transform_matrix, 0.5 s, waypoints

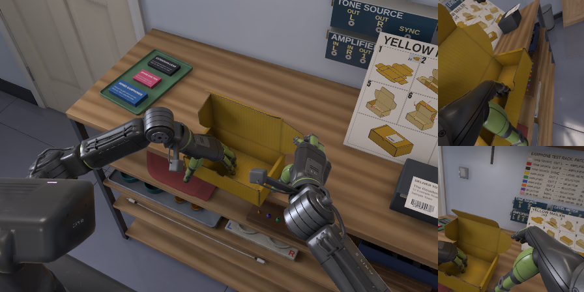R 503 -167 961, 37 48 -80, 92 -7 38, 96, tips 15 -12 123, 21 104 125, 4 107 125, -13 107 122, -28 102 103. L 507 37 799, -2 4 -100, -66 75 4, 96, tips 15 12 123, 21 -106 124, 4 -107 125, -13 -107 122, -28 -104 103. Base. Camera -51 -345 1704, 55 34 -76, 47 -88 -6
right matrix: -0.123 0.922 0.367 0.503 0.876 -0.073 0.476 -0.167 0.466 0.380 -0.799 0.961; gripper: 0.096; thumb: 0.015 -0.012 0.123; index: 0.021 0.104 0.125; middle: 0.004 0.107 0.125; ring: -0.013 0.107 0.122; little: -0.028 0.102 0.103
left matrix: -0.752 -0.659 -0.021 0.507 -0.660 0.751 0.038 0.037 -0.009 0.042 -0.999 0.799; gripper: 0.096; thumb: 0.015 0.012 0.123; index: 0.021 -0.106 0.124; middle: 0.004 -0.107 0.125; ring: -0.013 -0.107 0.122; little: -0.028 -0.104 0.103
base: 0.000 0.000 0.000

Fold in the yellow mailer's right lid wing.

right matrix: -0.106 0.957 0.272 0.544 0.848 -0.056 0.527 -0.204 0.519 0.286 -0.805 0.907; index: 0.021 0.106 0.123; middle: 0.004 0.106 0.125; little: -0.028 0.105 0.102
left matrix: -0.752 -0.657 -0.053 0.504 -0.659 0.750 0.062 0.038 -0.001 0.081 -0.997 0.790; middle: 0.005 -0.103 0.127
